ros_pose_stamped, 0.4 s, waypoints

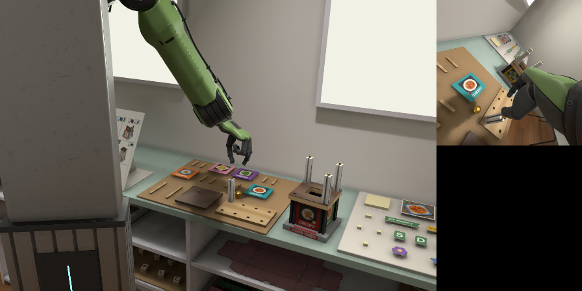R 291 -459 161, -19 6 -98, -48 -88 4, 15, tips 15 26 124, 15 68 125, 6 44 74, -10 40 66. Base. Camera -943 -242 685, 93 -11 -35, -11 -99 1
pose: {position: {x: 0.2911, y: -0.4585, z: 0.1614}, orientation: {x: -0.963, y: 0.249, z: 0.099, w: 0.007}}
gripper: {position: 0.0151}
thumb: {thumb_x: 0.0150, thumb_y: 0.0256, thumb_z: 0.1244}
index: {index_x: 0.0155, index_y: 0.0680, index_z: 0.1254}
middle: {middle_x: 0.0061, middle_y: 0.0435, middle_z: 0.0739}
ring: {ring_x: -0.0098, ring_y: 0.0402, ring_z: 0.0657}
base: {forward: 0.0000, left: 0.0000, turn_left: 0.000}

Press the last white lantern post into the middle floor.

pose: {position: {x: 0.2825, y: -0.4498, z: 0.1517}, orientation: {x: -0.959, y: 0.263, z: 0.101, w: 0.010}}
gripper: {position: 0.0155}
thumb: {thumb_x: 0.0151, thumb_y: 0.0254, thumb_z: 0.1244}
index: {index_x: 0.0153, index_y: 0.0671, index_z: 0.1255}
middle: {middle_x: 0.0060, middle_y: 0.0440, middle_z: 0.0736}
ring: {ring_x: -0.0099, ring_y: 0.0402, ring_z: 0.0658}
base: {forward: 0.0000, left: 0.0000, turn_left: -0.001}
